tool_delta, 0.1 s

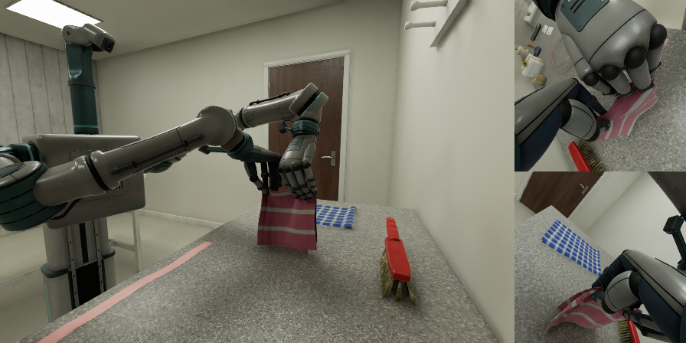R 26 126 608, 28 95 12, 64 -28 72, 0, tips 13 38 122, 21 50 120, 4 52 125, -13 48 119, -28 50 106. L 100 126 547, 28 95 12, 64 -28 72, 0, tips 16 -37 122, 22 -51 120, 2 -48 123, -12 -48 119, -28 -49 106. Camera 1193, 0 13 99, 100 0 0

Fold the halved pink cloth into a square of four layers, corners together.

R500499502500500500501t510546468i497476486m502482490r500500500l500500500 L500499502t502476489i498514494m502507496l500500500
